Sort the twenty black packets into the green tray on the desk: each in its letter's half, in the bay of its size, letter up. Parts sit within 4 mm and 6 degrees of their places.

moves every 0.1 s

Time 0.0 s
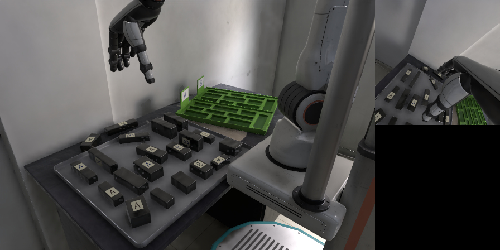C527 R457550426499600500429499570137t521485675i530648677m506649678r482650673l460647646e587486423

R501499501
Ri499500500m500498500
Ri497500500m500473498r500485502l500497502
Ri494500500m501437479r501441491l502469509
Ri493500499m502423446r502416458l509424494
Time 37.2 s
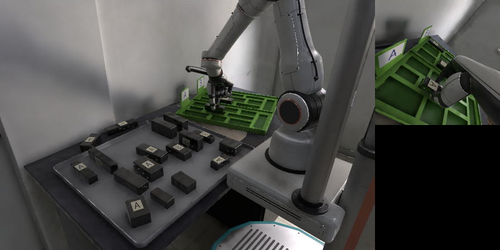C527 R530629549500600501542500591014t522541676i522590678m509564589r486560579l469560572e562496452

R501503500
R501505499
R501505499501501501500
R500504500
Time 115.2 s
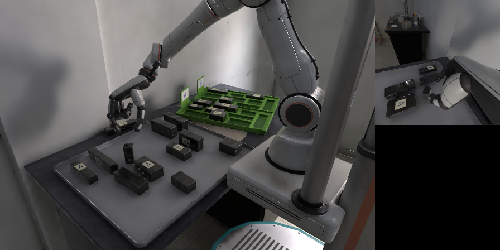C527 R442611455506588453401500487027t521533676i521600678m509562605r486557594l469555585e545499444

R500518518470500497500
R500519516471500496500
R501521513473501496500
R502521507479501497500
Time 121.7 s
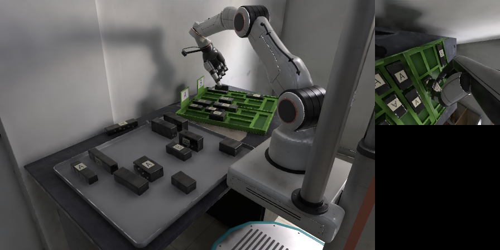C527 R541614584541580456521538590014t522543676i521591677m510564589r486560580l469560572e553526489

R543513545520510491500
R544515544521510491500
R539517538519508492500
R530519530515506493500
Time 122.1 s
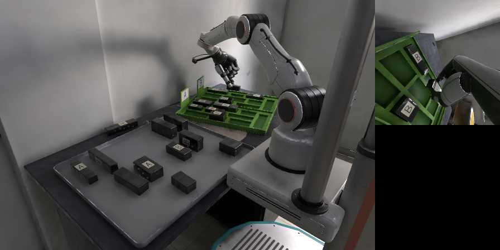C527 R559621603545585472538510592014t522543676i522591677m510564589r486560580l469560572e555533495

R519519519511503495500
R510515509506501497500
R503508503
hold
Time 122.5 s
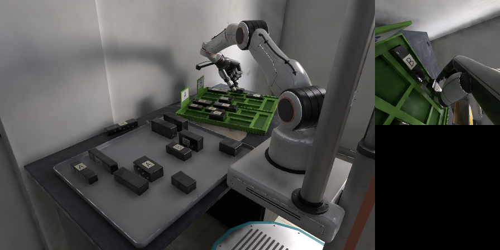C527 R565627609548585478542500591014t522543676i522591677m510564589r486560580l469560572e556538498

hold
hold
R501499499501500500500
hold
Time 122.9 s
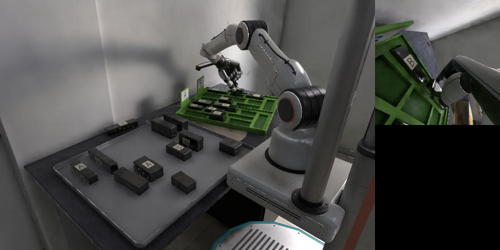C527 R565627609548585479541499591014t522543676i522591677m510564589r486560580l469560572e556538498

hold
R500499498t502534487r499501499
R500502497501500500500
R500504497
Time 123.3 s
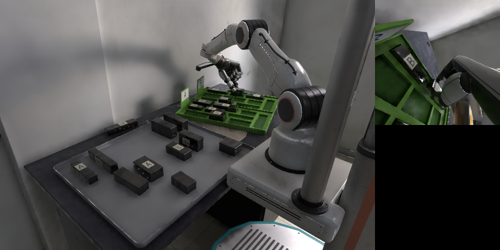C527 R565628609548585480542498591014t521543676i522591677m510564589r485561579l469560572e556537497

R500504498
R500504499
R500505499
R501505499
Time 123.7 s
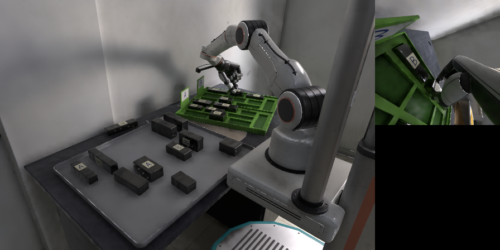C527 R565631609548585480542498591014t521543676i522591677m510564589r485561579l469560572e556538498

R501504499
R500504499
hold
R500499499
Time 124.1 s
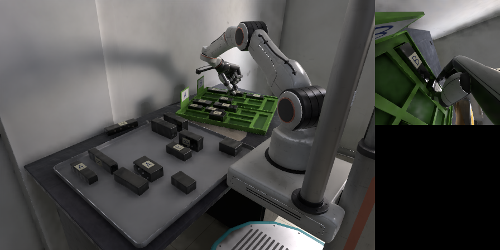C527 R565632609548585480541498591014t521543676i522591677m510564589r485561579l469560572e555539498

hold
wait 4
Rt503533489i505467488
R500499498t501516496i502484496
R499499496t500499500i501500500
